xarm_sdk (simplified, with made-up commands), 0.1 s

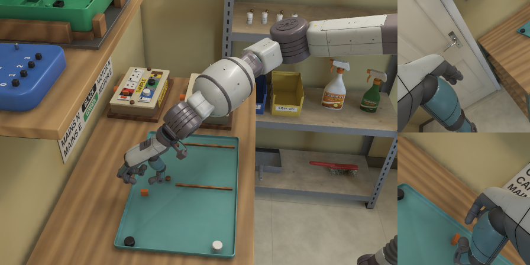R 849 -37 55, 4 1 -100, 99 16 4, 18, tips 24 31 133, 25 85 135, 9 54 93. L 460 575 291, 0 0 -100, -100 0 0, 119, tips 21 14 152, 30 -130 154, 6 -130 154. Base. Camera 580 802 953, 9 -77 -63, -99 -12 1
right.set_servo_cartesian([849.1, -37.4, 55.4, 177.8, -0.2, 99.3])
right.set_gripper_position(130)
right.move_thumb(24.2, 31.4, 133.3)
right.move_index(25.4, 85.5, 134.8)
right.move_middle(8.8, 54.4, 92.9)
left.set_servo_cartesian([459.5, 575.5, 290.9, 179.9, 0.2, -90.0])
left.set_gripper_position(850)
left.move_thumb(21.4, 13.5, 151.9)
left.move_index(29.9, -129.6, 153.6)
left.move_middle(5.8, -130.1, 154.5)
base.move(0.0, 0.0, 0.0)

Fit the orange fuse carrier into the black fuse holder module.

right.set_servo_cartesian([849.1, -37.4, 48.4, 177.8, -0.2, 99.3])
right.set_gripper_position(133)
right.move_thumb(24.2, 30.9, 133.7)
right.move_index(25.4, 85.7, 134.9)
right.move_middle(8.9, 54.1, 92.7)
left.set_servo_cartesian([459.4, 575.4, 290.3, 179.8, 0.2, -90.0])
